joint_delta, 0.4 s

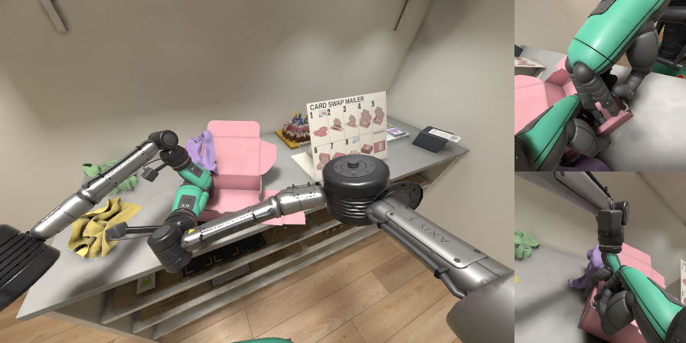R joints 85 1 -106 98 9 -91 120, 487 154 79, 50 18 -85, 87 -15 47, 0, tips 21 44 80, 17 51 125, 6 44 74, -10 40 66, -22 39 60. L joints 65 31 -54 74 79 -90 -69, 542 146 33, 6 24 -97, 21 95 25, 20, tips 15 -26 125, 20 -61 126, 4 -61 125, -12 -61 122, -21 -42 51. Torso joints 230. Base. Head -6 33. Camera 146 -10 489, 75 -8 -66, -10 -99 1

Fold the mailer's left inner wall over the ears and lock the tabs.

R490496493477508517497500t500500500i499501500m500500500r500500500l500500500 L504493499481500501489482t501493499i500500500m500500501r500500500l500500501 T499 B500500500 E501500
